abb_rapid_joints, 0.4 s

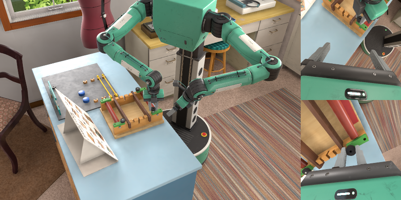R joints 78 6 -99 87 78 -79 -134, 526 90 122, 0 0 -100, -61 79 0, 25. L joints 77 61 -85 103 109 -66 -56, 563 247 235, -3 -53 -85, -100 4 1, 110. Torso joints 781. Base. Camera 1602 760 1267, -64 -41 -65, -54 84 0
T_ROB_R: MoveAbsJ [78.1,5.8,-99.1,87.2,78.4,-79.2,-134.1], vmax, fine, tool0;
T_ROB_R: g_MoveTo 24.9;
T_ROB_L: MoveAbsJ [77.5,60.8,-85.1,103.0,109.2,-66.1,-56.5], vmax, fine, tool0;
T_ROB_L: g_MoveTo 109.6;
Set_torso [780.8];
Set_base [0.0,0.0,0.0];

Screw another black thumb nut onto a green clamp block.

T_ROB_R: MoveAbsJ [77.7,5.6,-99.3,86.7,78.2,-79.0,-134.3], vmax, fine, tool0;
T_ROB_R: g_MoveTo 0.0;
Set_base [-0.1,0.0,0.0];
